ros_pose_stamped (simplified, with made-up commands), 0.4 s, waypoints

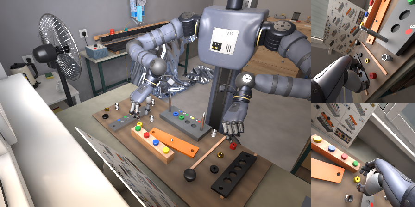R 584 -157 82, 3 0 -100, 97 -24 3, 31, tips 15 24 124, 24 70 126, 7 70 125, -10 40 66, -22 39 59. L 476 217 68, 12 40 -91, -96 29 0, 21, tips 15 -22 124, 15 -72 126, 6 -44 74, -10 -40 66, -21 -39 59. Base. Camera 1083 280 596, -67 -48 -57, -58 81 -1
right_pose: {position: {x: 0.5841, y: -0.1572, z: 0.0817}, orientation: {x: 0.788, y: 0.615, z: 0.011, w: 0.010}}
right_gripper: {position: 0.0315}
right_thumb: {thumb_x: 0.0153, thumb_y: 0.0238, thumb_z: 0.1244}
right_index: {index_x: 0.0240, index_y: 0.0702, index_z: 0.1256}
right_middle: {middle_x: 0.0065, middle_y: 0.0704, middle_z: 0.1253}
right_ring: {ring_x: -0.0098, ring_y: 0.0403, ring_z: 0.0661}
right_little: {little_x: -0.0217, little_y: 0.0394, little_z: 0.0593}
left_pose: {position: {x: 0.4756, y: 0.2168, z: 0.0681}, orientation: {x: -0.581, y: 0.785, z: 0.128, w: 0.172}}
left_gripper: {position: 0.0208}
left_thumb: {thumb_x: 0.0149, thumb_y: -0.0220, thumb_z: 0.1245}
left_index: {index_x: 0.0152, index_y: -0.0718, index_z: 0.1257}
left_middle: {middle_x: 0.0064, middle_y: -0.0437, middle_z: 0.0738}
left_ring: {ring_x: -0.0100, ring_y: -0.0401, ring_z: 0.0660}
left_little: {little_x: -0.0210, little_y: -0.0394, little_z: 0.0594}
base: {forward: 0.0000, left: 0.0000, turn_left: 0.000}

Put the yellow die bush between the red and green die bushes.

right_pose: {position: {x: 0.5842, y: -0.1573, z: 0.0815}, orientation: {x: 0.788, y: 0.615, z: 0.011, w: 0.010}}
right_gripper: {position: 0.0312}
right_thumb: {thumb_x: 0.0155, thumb_y: 0.0244, thumb_z: 0.1244}
right_ring: {ring_x: -0.0099, ring_y: 0.0401, ring_z: 0.0660}
right_little: {little_x: -0.0215, little_y: 0.0394, little_z: 0.0593}
left_pose: {position: {x: 0.4757, y: 0.2195, z: 0.0810}, orientation: {x: -0.487, y: 0.873, z: -0.001, w: 0.003}}
left_gripper: {position: 0.0210}
left_thumb: {thumb_x: 0.0150, thumb_y: -0.0219, thumb_z: 0.1245}
left_index: {index_x: 0.0151, index_y: -0.0722, index_z: 0.1257}
left_middle: {middle_x: 0.0064, middle_y: -0.0438, middle_z: 0.0734}
left_ring: {ring_x: -0.0100, ring_y: -0.0400, ring_z: 0.0661}
left_little: {little_x: -0.0207, little_y: -0.0395, little_z: 0.0594}
base: {forward: 0.0002, left: 0.0000, turn_left: 0.000}
